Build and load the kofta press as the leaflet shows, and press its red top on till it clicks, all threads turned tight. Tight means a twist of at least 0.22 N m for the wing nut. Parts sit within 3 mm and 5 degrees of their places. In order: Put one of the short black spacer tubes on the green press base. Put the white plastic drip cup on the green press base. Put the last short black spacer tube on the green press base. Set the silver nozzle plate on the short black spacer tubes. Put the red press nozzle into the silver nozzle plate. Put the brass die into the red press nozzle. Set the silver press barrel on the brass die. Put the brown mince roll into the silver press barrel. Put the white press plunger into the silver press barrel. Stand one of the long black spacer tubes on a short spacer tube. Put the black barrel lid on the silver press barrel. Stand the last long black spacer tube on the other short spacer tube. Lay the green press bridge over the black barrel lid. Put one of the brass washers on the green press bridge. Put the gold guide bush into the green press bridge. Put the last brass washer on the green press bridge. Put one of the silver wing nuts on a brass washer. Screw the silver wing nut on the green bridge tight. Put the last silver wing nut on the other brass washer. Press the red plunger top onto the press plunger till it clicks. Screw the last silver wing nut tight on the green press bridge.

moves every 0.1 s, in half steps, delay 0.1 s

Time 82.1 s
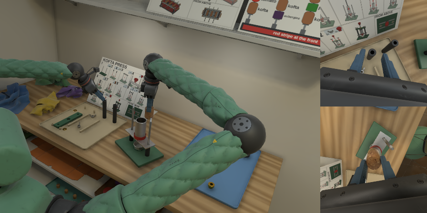C530 R503654510501600500487500401034e571603405 L442680577559577526540500408040e297627505

R477504499
R493500497500500500500
hold
R498496498
hold
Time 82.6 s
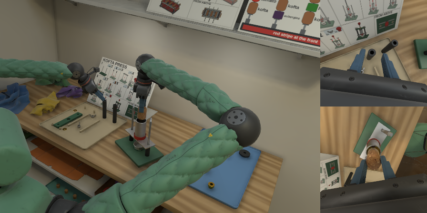C530 R499655511500600500486500401034e570602406 L442680577559577526540500408040e297627505

R498504498
R498512498
R498514498
R498514498
R498516498
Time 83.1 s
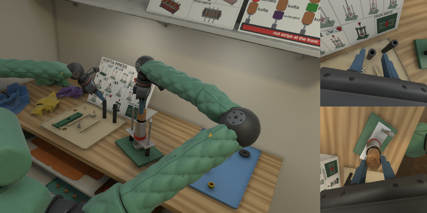C530 R499658511500600500486500401034e571603407 L442680577559577526540500408040e297627505

R497520497
R497532497e507518521
R498542498
R498534498
R498520498
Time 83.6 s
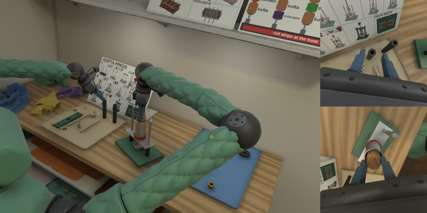C530 R498667511500600499486499401034e573607408 L442680577559577526540500408040e297627505

R498504498
hold
hold
hold
R498498498500500500513
hold
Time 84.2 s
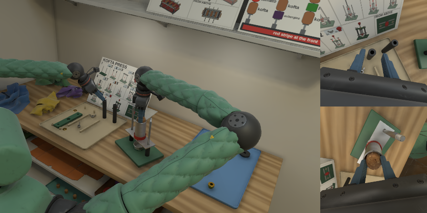C530 R498669511500600500486500401034e573607409 L442680577559577526540500408040e297627505

hold
hold
R502488498
R506474499500498500500
R528468504501490496500
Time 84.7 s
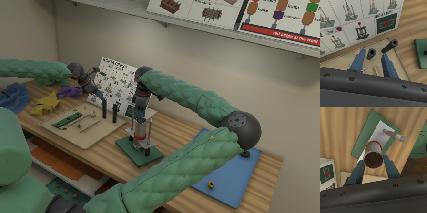C530 R499668511500600499486499401047e573607408 L442680577559577526540500408040e297627505

R566476510500480492500
R597486514500474492500
R612492515500470490500
R611496511500468490489e527540490
R606498508502468489500e526542488
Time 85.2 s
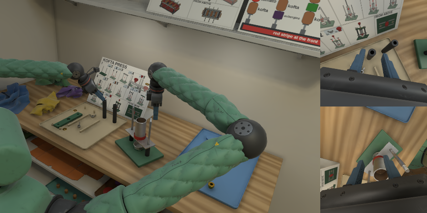C530 R521664514506600500507500400047e579614402 L442680577559577526540500408040e297627505

R610502507503468487500e527542484
R611504503503468487500e526542480
R611508501504470489500e526544478
R612512498504470489500e527546474
R608510497504470489500e526546476
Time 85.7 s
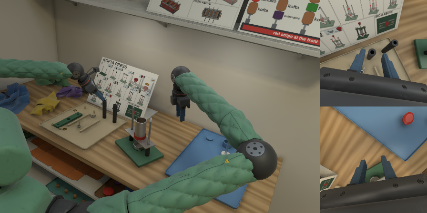C530 R550666516514599506535500406036e587626393 L442680577559577526540500408040e297627505

R610510497506468489500
R610512497506468490500
R607510495506470490500
R605510496506470490500
R605512496508468490500
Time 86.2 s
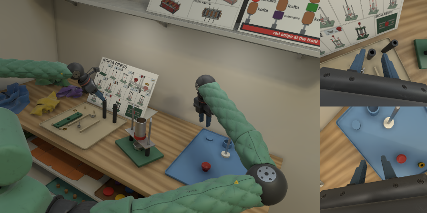C530 R580670515520597515560500420036e594640383 L442680577559577526540500408040e297627505

R605512496509470492500e516550478
R603512496509470492500e514550481
R589508495507474492500
R561504497505482495500
R532500497503490497500
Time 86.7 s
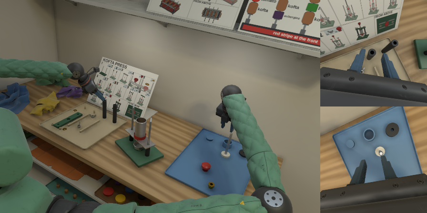C530 R607674514520594526579500439036e597651376 L442680577559577526540500408040e296627505

hold
hold
hold
hold
R500508498
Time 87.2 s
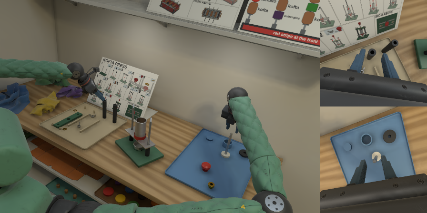C530 R609674514520594528581500441036e597652376 L442680577559577526540500408040e297627505

R498522498
R498538498
R500546498
R500538498
R497524497
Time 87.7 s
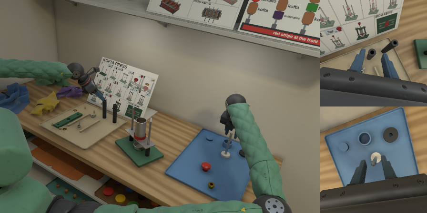C530 R610684514520594528581500441036e598656374 L442680577559577526540500408040e297627505

R495508497
R498500498
hold
R498496498500500498472
hold
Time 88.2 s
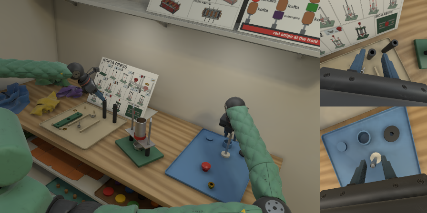C530 R609686514520594528581500441033e598657374 L442680577559577526540500408040e297627505

hold
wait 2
R499496496500500500496
hold
R498496498
hold
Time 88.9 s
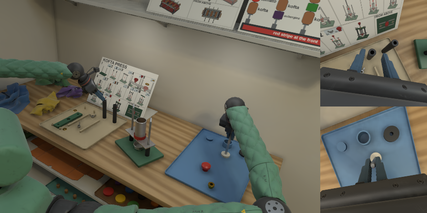C530 R609686514520594528581500441011e598657374 L442680577559577526540500408040e297627505

hold
hold
R497480497
R491462498
R464440495500498500500
